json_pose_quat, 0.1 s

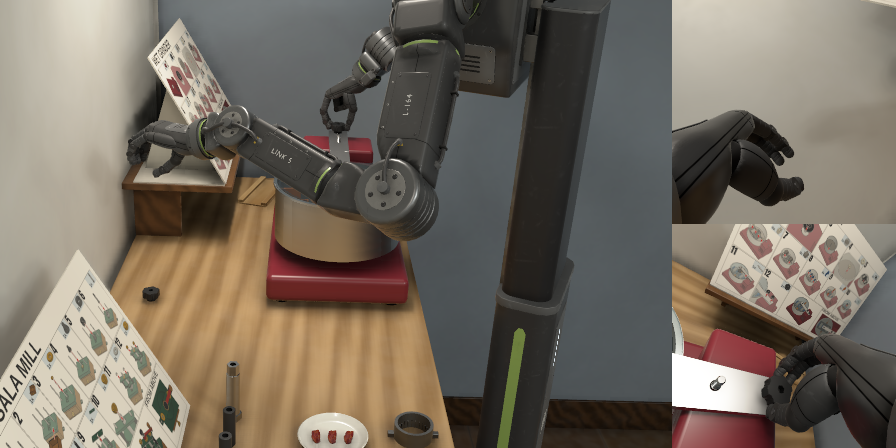R 381 -223 248, -1 0 -100, 100 -4 -1, 25, tips 10 21 104, 21 58 105, 5 58 105, -8 34 48, -18 33 44. L 500 310 304, 58 0 -82, -82 0 -58, 22, tips 12 -22 104, 18 -57 106, 3 -57 106, -11 -58 102, -23 -59 92. Base. Camera -277 1420 795, 34 -85 -40, -92 -39 5
{"right": {"position": [0.381, -0.223, 0.248], "rotation": [0.002, -0.719, -0.695, 0.003], "gripper": 0.025, "thumb": [0.010, 0.021, 0.104], "index": [0.021, 0.058, 0.105], "middle": [0.005, 0.058, 0.105], "ring": [-0.008, 0.034, 0.048], "little": [-0.018, 0.033, 0.044]}, "left": {"position": [0.500, 0.310, 0.304], "rotation": [0.214, -0.674, 0.674, -0.212], "gripper": 0.022, "thumb": [0.012, -0.022, 0.104], "index": [0.018, -0.057, 0.106], "middle": [0.003, -0.057, 0.106], "ring": [-0.011, -0.058, 0.102], "little": [-0.023, -0.059, 0.092]}, "base": [0.000, 0.000, 0.000]}

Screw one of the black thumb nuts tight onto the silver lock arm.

{"right": {"position": [0.384, -0.223, 0.249], "rotation": [0.002, -0.626, -0.780, 0.004], "gripper": 0.027, "index": [0.021, 0.061, 0.105], "middle": [0.005, 0.060, 0.105], "ring": [-0.008, 0.033, 0.049], "little": [-0.018, 0.033, 0.045]}, "left": {"position": [0.501, 0.310, 0.303], "index": [0.018, -0.056, 0.106]}}
